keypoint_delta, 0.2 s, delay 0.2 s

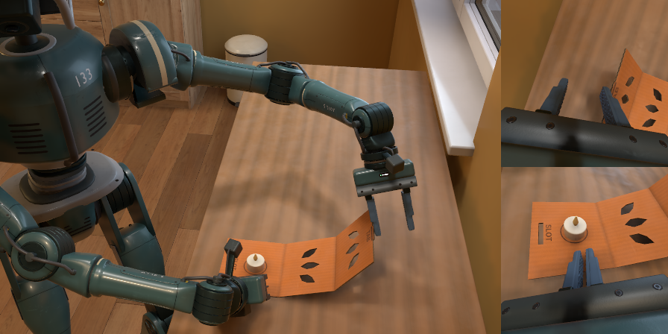R 0 857 732, 33 61 72, 93 -32 -16, 7. L 269 730 763, 21 84 -50, -97 26 2, 52. Base. Camera 1717, -1 61 79, 100 1 0

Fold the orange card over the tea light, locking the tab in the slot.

R500508500496505499504503497 L494490498496505506505504506 B500500500
